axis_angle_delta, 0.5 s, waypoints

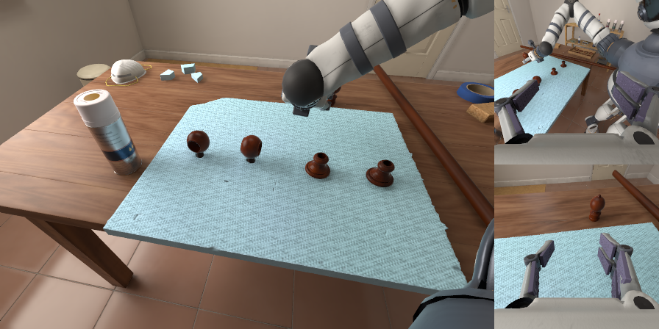R 470 -465 107, 50 -66 -56, -80 -61 0, 77. L 320 66 315, -34 -91 -25, -94 32 9, 120. Camera 123 -46 403, 58 -40 -71, -57 -82 0

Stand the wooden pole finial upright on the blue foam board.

right position: 3.0 -15.1 -1.1; rotation: 0.03 0.52 -0.85 1.3
left position: 0.0 0.0 0.0; rotation: 0.79 0.12 -0.60 0.1
